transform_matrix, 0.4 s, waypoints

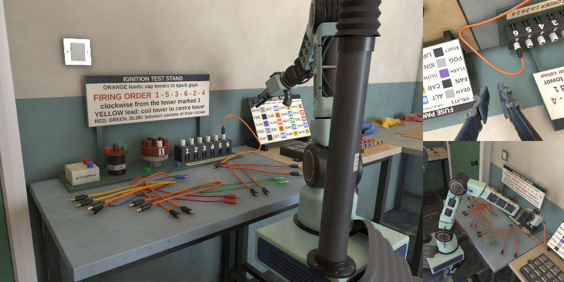R 589 -286 226, 84 1 -54, -2 100 -1, 21. Base. Camera -397 655 387, 79 -57 -23, -58 -81 2
matrix: -0.544 -0.021 0.839 0.589 -0.020 1.000 0.012 -0.286 -0.839 -0.010 -0.544 0.226; gripper: 0.021
base: 0.000 0.000 0.000

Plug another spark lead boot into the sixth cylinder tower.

matrix: -0.624 0.022 0.781 0.573 0.100 0.994 0.052 -0.267 -0.775 0.111 -0.623 0.245; gripper: 0.024
